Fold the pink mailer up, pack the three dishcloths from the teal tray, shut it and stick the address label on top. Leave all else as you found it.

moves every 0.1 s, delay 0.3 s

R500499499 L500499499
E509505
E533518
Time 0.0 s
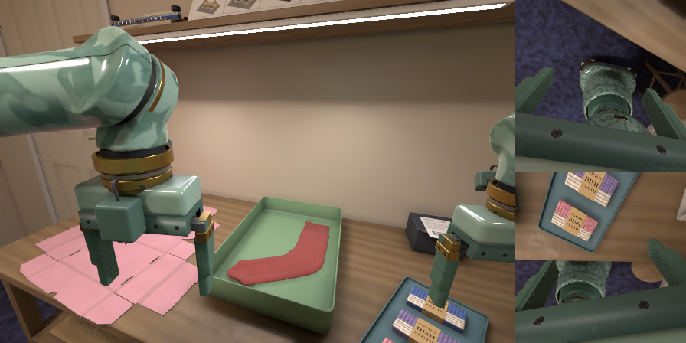C518 R573561306500600500599500489110e621520254 L469550304500600500599500488110e401506282 E507518

E567536
E600554
E623567
E632572
E624568
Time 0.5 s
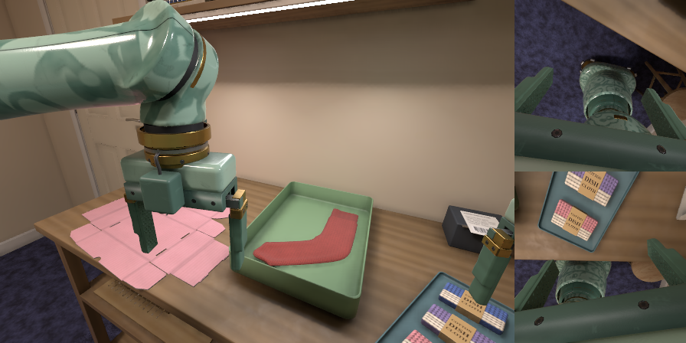C523 R585559294500600500596500472110e624518234 L483548308500600500596500472110e412504299 E517524

E602555
E567536
hold
hold
hold
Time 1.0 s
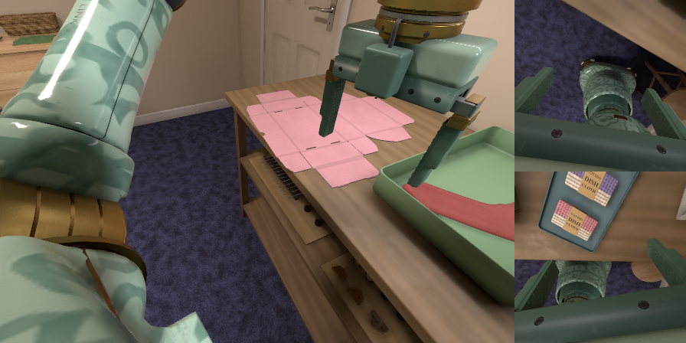C543 R609551233500600500561500421110e604510162 L535540306500600500560500420110e473496340 E553543

hold
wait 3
R499497500 L499497500
R499490499e496489499 L498490499e494485495
R498482499500500499500e493480499 L498482499500500499500e491474491
R497474499501500499500e492474499 L498475498e491469490
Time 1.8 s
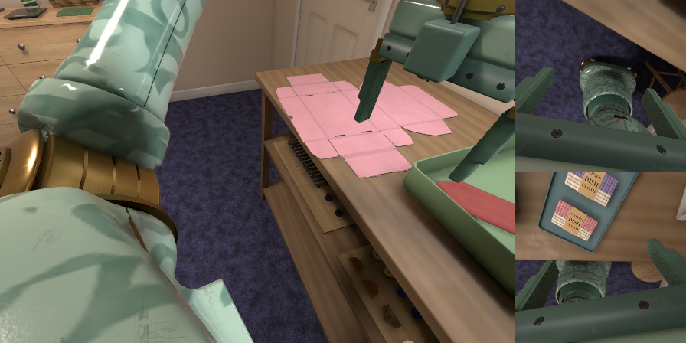C546 R609550225500600500554500416110e599509155 L541539304500600500554500416110e482495343 E558546

R498472499e492473500 L498472499e493469489
R500474500e492472501 L500473500e493470490
R500476499e492474501 L499476500e495473491
R500478499e493476501 L499479500e496476493
R500479500e493475501 L500479500e496476493
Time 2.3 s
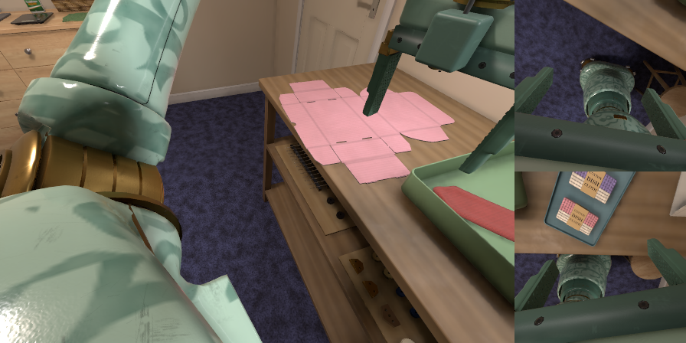C546 R612548228501600501554500416110e599507157 L545538306501600500554500416110e482491341 E558546

R500479500e493475501 L500478500e497477493
R500479500e494477501 L500479500e497478493
R500481500e494479502 L500481500e498479494
R500482500e493476502 L501482500e498479494
R500485500500500500500e493474502 L501485501e499481495
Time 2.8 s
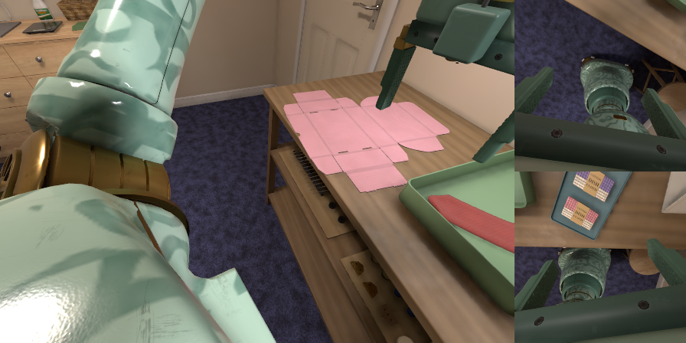C546 R618549231500600501554500416110e600506161 L550538309500600500554500416110e485490340 E558546

R500490500e494479502 L500491500e499485497
R501497501e498490502 L500497500500500500500
hold
R500500500500500500500
hold
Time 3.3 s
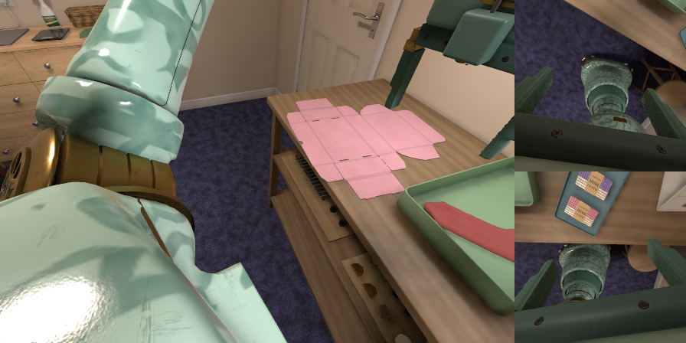C546 R622551234500600500554500416110e601504165 L554540312500600500554500416110e488490340 E558546

hold
B500501500
B501504499
B502510497
B502516496
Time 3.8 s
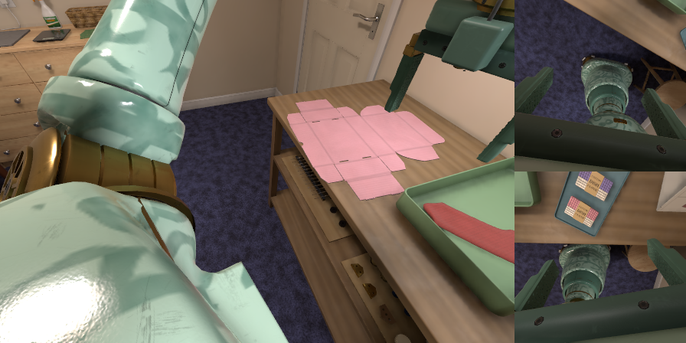C546 R622552234500600500554500416110e601504165 L555541312500600500554500416110e488490340 E558546

B503522495
B505528493
B506533492
B507538491
B508544489
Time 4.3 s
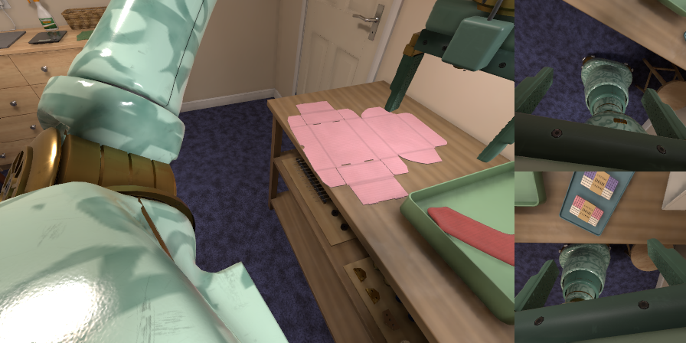C546 R622552234500600500554500416110e601504165 L555541312500600500554500416110e488490340 E558546

B509549488
B509553487
B510556486
B511561485
B511564485
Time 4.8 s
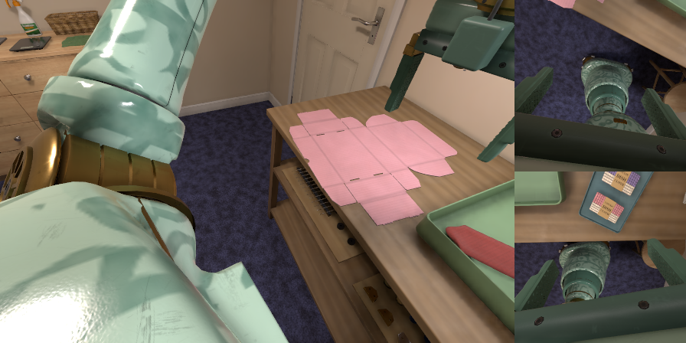C546 R622552234500600500554500416110e601504165 L555541312500600501554500416110e488490340 E558546

B512567484
B513570483
B513571483
B513571483
B513573482
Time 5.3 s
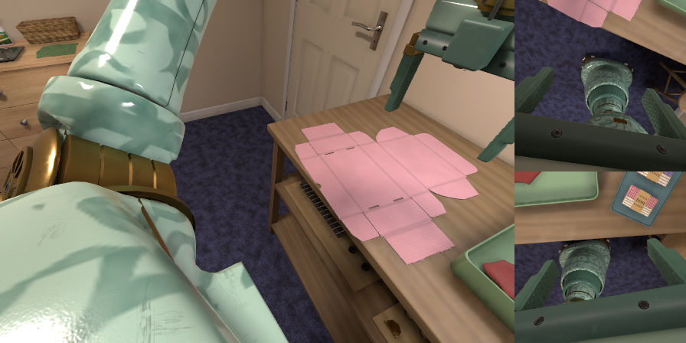C546 R622552234500600500554500416110e601504165 L555541312500600500554500416110e488490340 E558546

B513573482
B513573482
B513573482
B513571483
B513569483
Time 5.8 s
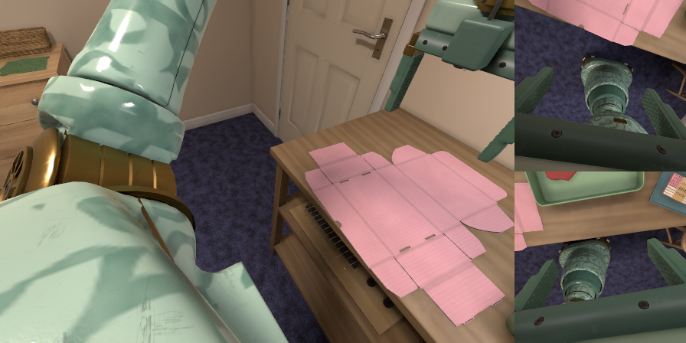C546 R622552234500600500554500416110e601504165 L555541312500600500554500416110e488490340 E558546

B512567484
B512565484
B511561485
B510558486
B509554487
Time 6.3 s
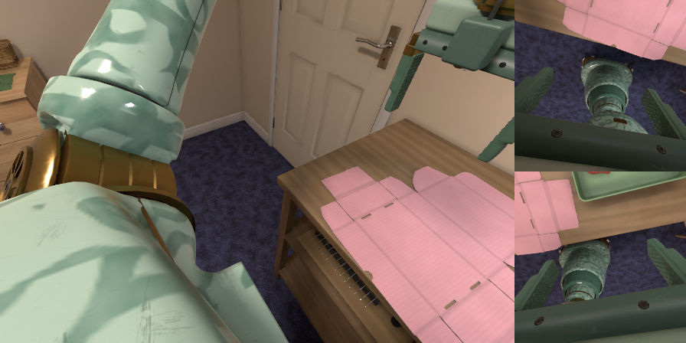C546 R622552234500600500554500416110e601504165 L555541312500600500554500416110e488490340 E558546

B509550488
B508545489
B507540490
B506535491
B505530493
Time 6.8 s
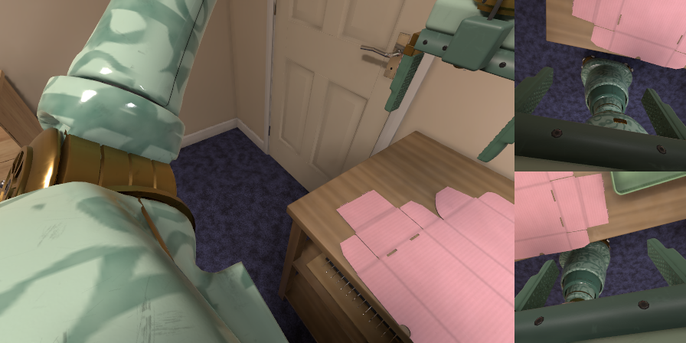C546 R622552234500600500554500416110e602504165 L555541312500600500554500416110e488490340 E558546

B504524495
B503517496
B502511497
B501506498
hold
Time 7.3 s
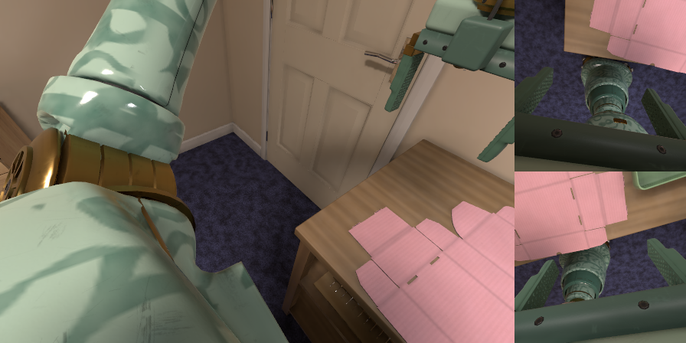C546 R622552234500600500554500416110e601504164 L555541312500600500554500416110e488490340 E558546

hold
hold
E497501
E480501
E453502
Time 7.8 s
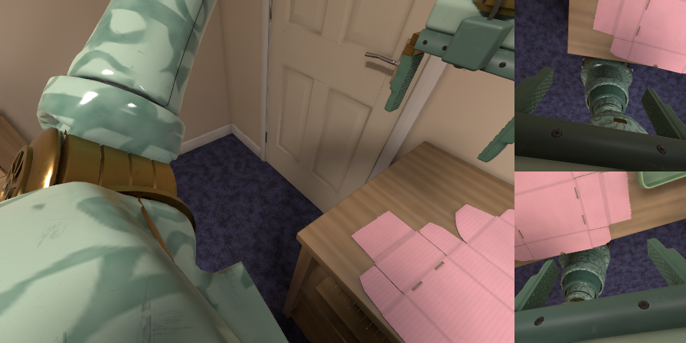C546 R622552234500600500554500416110e601504165 L555541312500600500554500416110e488490340 E558546

E419503
E389504
E366505
E353505
E352505
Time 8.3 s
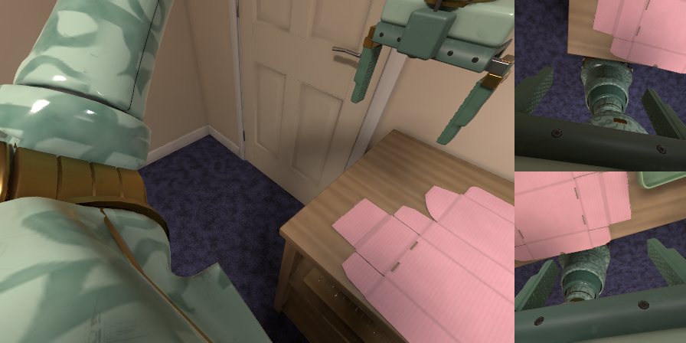C546 R620552254500600500567500426110e610504182 L541540320500600500567500425110e470490337 E549546

E363504
E385504
E415503
hold
hold
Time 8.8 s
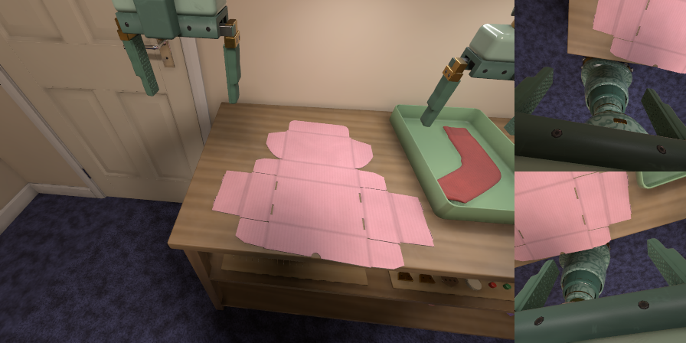C548 R572551330500600500600500491110e614503270 L469540324500600500600500491110e406489289 E506548

hold
hold
hold
hold
hold
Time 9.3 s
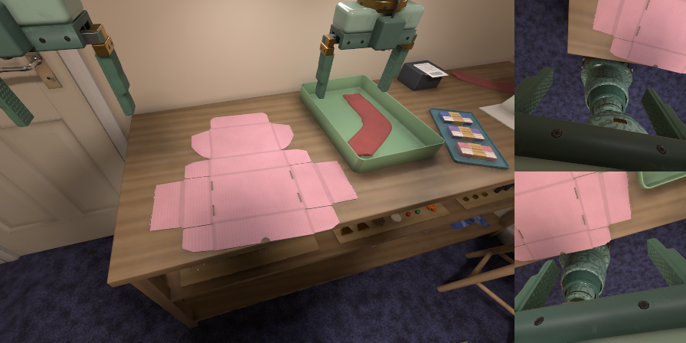C548 R540551347500600500598500520110e597503302 L443540311500600500598500520110e393489259 E489548

hold
R499500499500501501500
R496502498499502502500
R492504496498503505500
R487505495497505507500e502503500
R484506493496507510500e503504500
R479506491494509512500e503506501
R475506489492512515500e505509501
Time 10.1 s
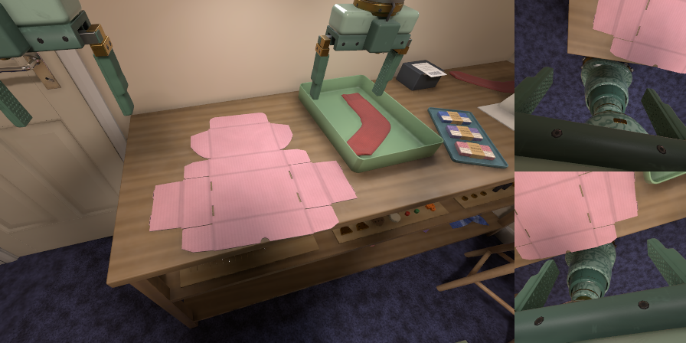C548 R538552346495600498598506517110e598505303 L443540311500600500598500520110e393489259 E489548

R470504487490515517500e504510502
R467502486487518519500e506512501
R465498486483521521500e507514501
R463493486479524523500e508514500
R462487487475527523500e507516501
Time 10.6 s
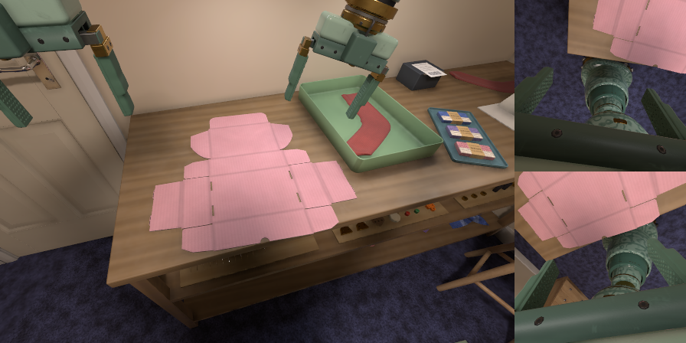C548 R524555340469594488595531493110e599508303 L443540311500600500598500520110e393489259 E489548

R463481491470529523500e509519501
R465475496465531524500e508518500
R470470503460534524500e511518497
R477468511454535524500e510518497
R484469520449534523500e512519495
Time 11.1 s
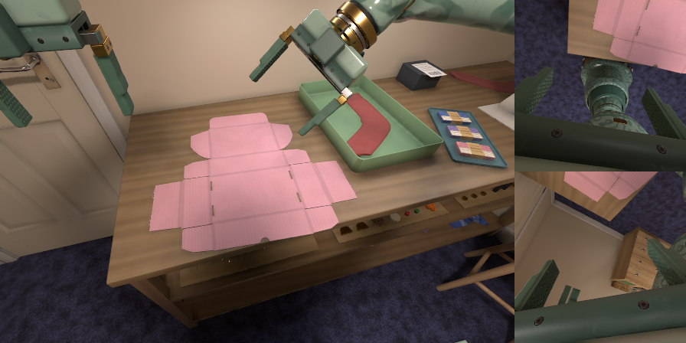C548 R504549334427564476560545434110e603516304 L443540311500600500598500520110e393489259 E489548

R492473530444534523500e511519495
R502480537441534523500
R511489543437533523500
R519502546436531523500
R526516546435531523500
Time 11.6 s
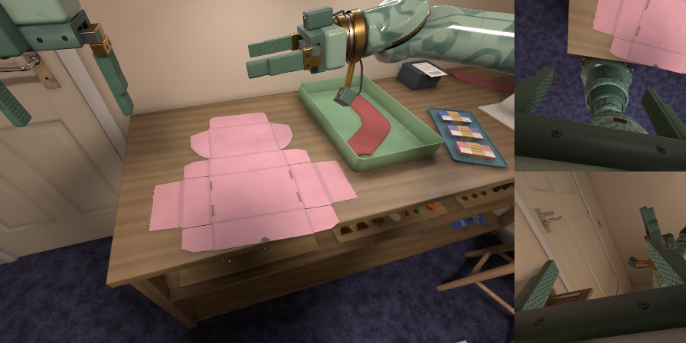C548 R495533344401514499497471404110e607524302 L443540311500600500598500520110e393489259 E489548

R531530541434531522500
R535542534435530522500
R535550525438530521500
R534554516441530519500
R530552508446529515500
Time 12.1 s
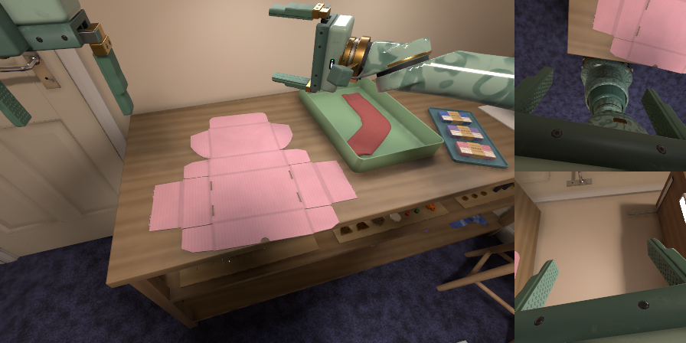C548 R507541367413506549495400502110e613532298 L443539311500600500598500520110e393489259 E489548

R525547502451528512500
R519539498457526509500
R514532494462523505500
R510525489466520503500e492498508
R508520485470518501500e491499508
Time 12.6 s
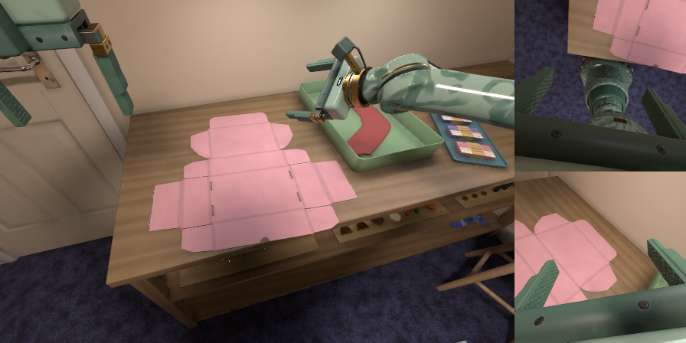C548 R523568374438545565544451576110e615537296 L443539311500600500598500520110e393489259 E489548

R507517483473516500500e491497508
R505513482476513499500e491496508
R504510482479511499500e492497507
R503506484483509499500e494497505
R502504486486507498500e494498505
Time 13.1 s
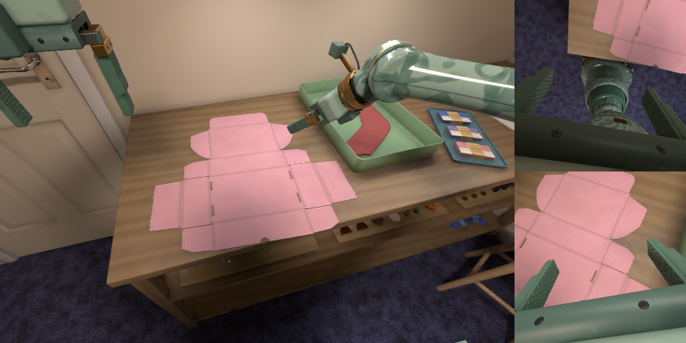C548 R528580367456577547571498570110e612536299 L443540311500600500598500520110e393489259 E489548

R502503488489505498500
R501502491493504499500
R501500495496502499500
R500499497
hold
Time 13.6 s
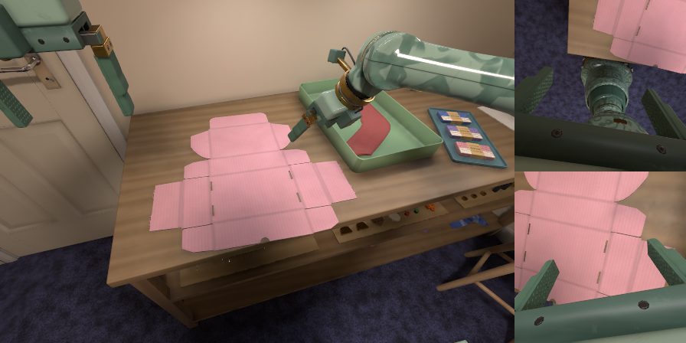C548 R529584360464588530581513558110e609535302 L443540311500600500598500520110e393489259 E489548

R500500499500500500500
hold
L501501500500500500460
L511515506501500500500
L524534515502500500500
L531545520503500501500
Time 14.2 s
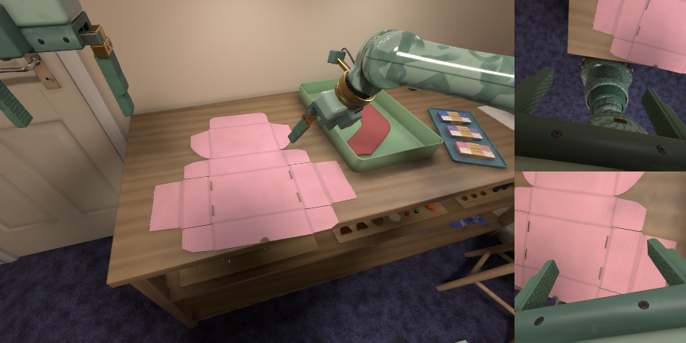C548 R529584359465589528581514556110e608535302 L443540311500600500598500520110e393489259 E489548

L532548521504500501500
L532547520504500500500
L533547520504501500500
L533547520504501500500
L533547521504500500500
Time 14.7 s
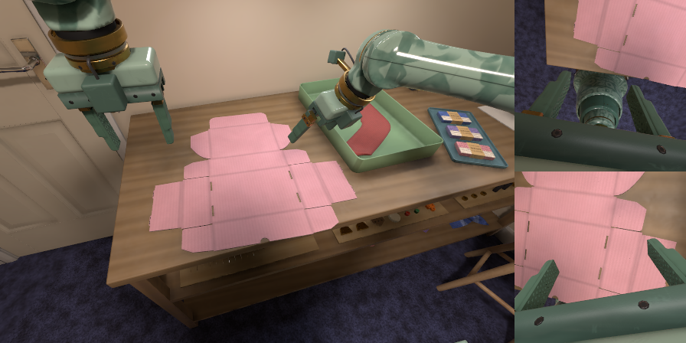C548 R529584359465589528581514556110e608535302 L456560320498600504598501520070e400496271 E489548

L532547521504500500500
L532547520504500500500
L532546520504500500500
L533547521505500500500
L533547521505500500500
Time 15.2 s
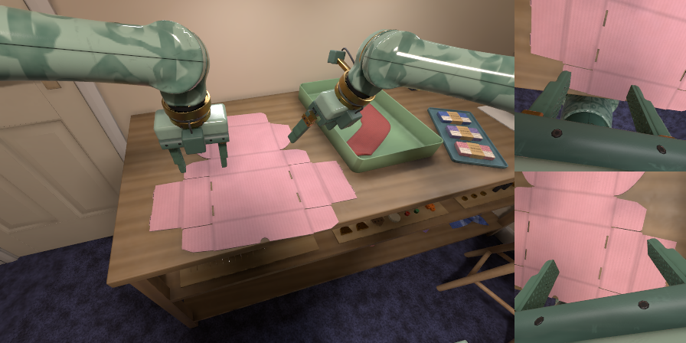C548 R529584359465589528581514556110e608535302 L473586331497600509598501519070e415510286 E489548

L532547521504501500500
L526550517504501500500
L518553511
L509541506
L503523502
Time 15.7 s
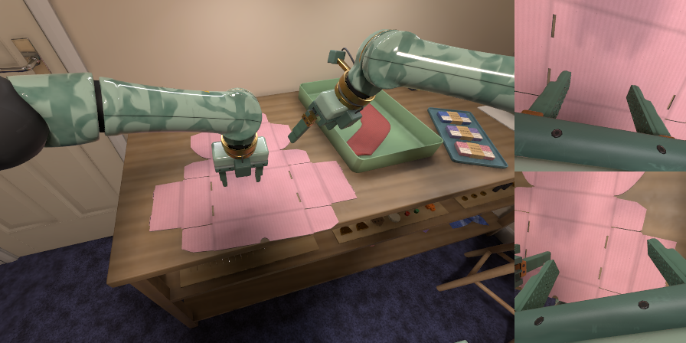C548 R529584359465589528581514556110e608535302 L490611343496599514598501519070e435529295 E489548

L500510500
L500502500500500500500
L500501500
hold
hold
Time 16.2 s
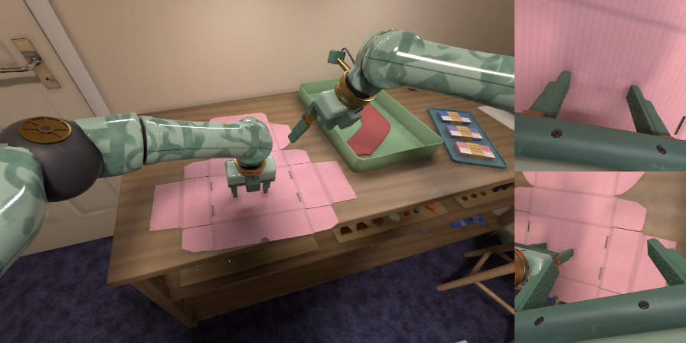C548 R529584359465589528581514556110e608535302 L494624345497599516598500519070e443542295 E489548

hold
L500503499501500500500
L499506500
hold
hold
hold
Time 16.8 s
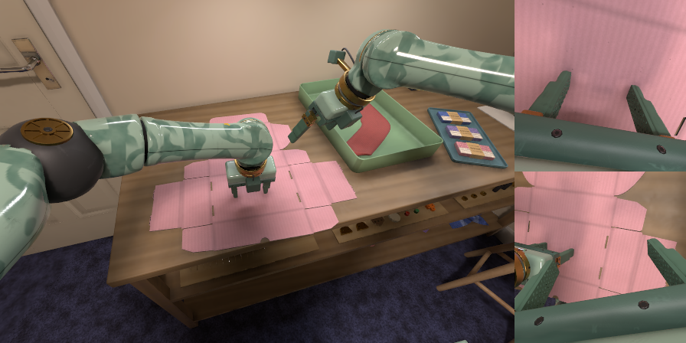C548 R529584359465589528581514556110e608535302 L494625345496599517598500519070e443542295 E489548

hold
L489505492
L478504484
L472503481
L471504480
